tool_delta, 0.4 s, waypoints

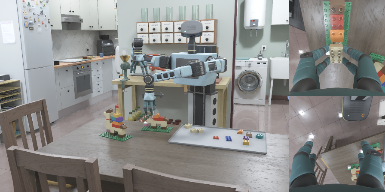R -49 275 2186, 0 100 0, 74 0 -67, 112, tips 19 -66 131, 19 66 131, -19 66 131, -19 -66 131. L 26 494 1822, 0 100 -1, -32 -1 -95, 24, tips 18 18 130, 19 -22 131, -19 -22 131, -19 19 130. Camera 609, 0 21 98, 100 2 0

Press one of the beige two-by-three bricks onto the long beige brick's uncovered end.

R500500500500500500500t500500500i500500500m500500500r500500500 L502502522502500502485t500472485i500545471m500543472r500460475
